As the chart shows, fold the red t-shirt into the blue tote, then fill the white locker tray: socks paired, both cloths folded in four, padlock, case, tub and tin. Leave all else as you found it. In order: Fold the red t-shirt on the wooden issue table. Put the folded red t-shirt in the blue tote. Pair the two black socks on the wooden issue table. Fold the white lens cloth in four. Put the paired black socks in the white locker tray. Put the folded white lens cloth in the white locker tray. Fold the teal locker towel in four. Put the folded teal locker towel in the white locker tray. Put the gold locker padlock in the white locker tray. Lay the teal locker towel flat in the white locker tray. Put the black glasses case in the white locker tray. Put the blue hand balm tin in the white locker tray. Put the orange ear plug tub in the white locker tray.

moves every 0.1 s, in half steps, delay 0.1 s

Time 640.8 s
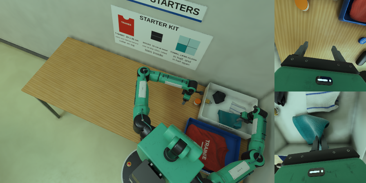C561 R726848369481598508590521461008e689784284 L612828410500600500460500408087e521776435

L558498479497500492504
L566498476497500492500e556502493
L568498477497500492504e557500491
L568498477497500492500
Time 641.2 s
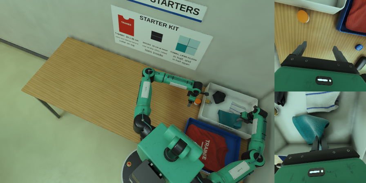C561 R726848369481598508590521461008e689784284 L624828406505600497460500408098e530777434

L568498477498500490504
L569498475496500489500
L566498476495500491504
L566498476497500492500
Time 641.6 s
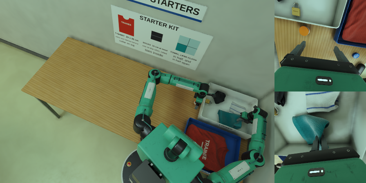C561 R726848369481598508590521461008e689783284 L639828401511599495460500408106e542778432

L568498477497500492503
L569500475498500490500
L566502476496500489500e552506478
L562512476496500489500e548508478
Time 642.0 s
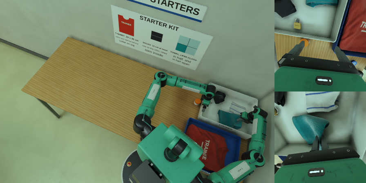C561 R726848369481598508590521461008e689783284 L653828396517598492460500408109e553780428

L559522477497500488500
L557532478495500487500
L556534480495500487500
R496498498 L554538479495500487500
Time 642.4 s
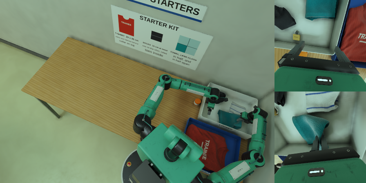C561 R726848369481598508590521461008e689784284 L666834392524596489460500408109e561783424

L554538479495500487500
L550542479495500487500
L545544479494500489500
L536552484495500491500
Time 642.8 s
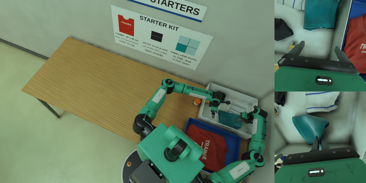C561 R726848369481598508590521461008e689784284 L677843387533593485460500408109e568790419

L528554487499500493500e522530477
L518544491500500496500
L511530494500500496500
L504514497
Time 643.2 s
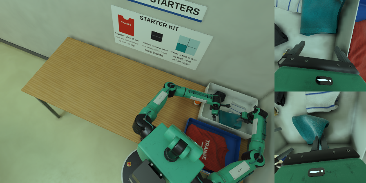C561 R726848369481598508590521461008e689784284 L683853385536592484460500408109e572796415

hold
hold
L498498499
L498496499
L494484499501500503500
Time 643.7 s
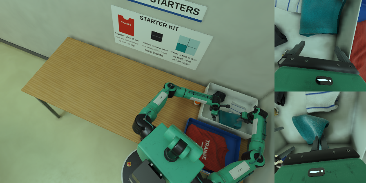C561 R726848369481598508590521461008e689784284 L684854385537591484460500408109e572797414

L486468502502500505496
L479444503504500511500
L472426507507500514496
L466418506506500516500
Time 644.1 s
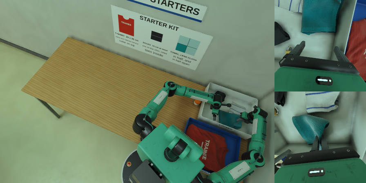C561 R726848369481598508590521461008e689784284 L681846385532594486460500408101e572794415

L460424510506500516497e499446511
L445440514507500514500
L429456520506500511500
L417470521504500511500
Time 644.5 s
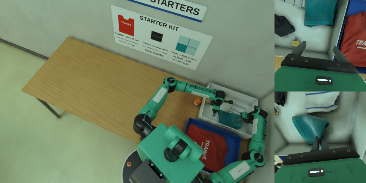C561 R726848369481598508590521461008e689783284 L672833388522597491460500408098e570783418

L414474524504500511495
L411476525505500513500
L411476525505500513500e443482528
L412478523504500511500e443478527
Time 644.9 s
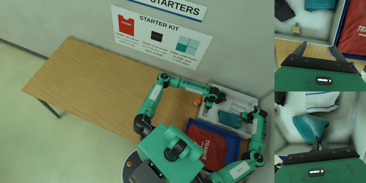C561 R726848369481598508590521461008e689783284 L654827393515599494460500408093e559779425

L410480522504500511497
L408484521502500510500
L410492518503500508500
L409500515502500505500
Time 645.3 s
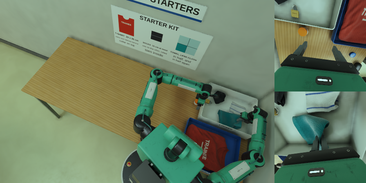C561 R726848369481598508590521461008e689784284 L636824398508600496460500408090e545775431

L408504512502500505500
L409506511
L410508509502500505497
L409506511e422498506
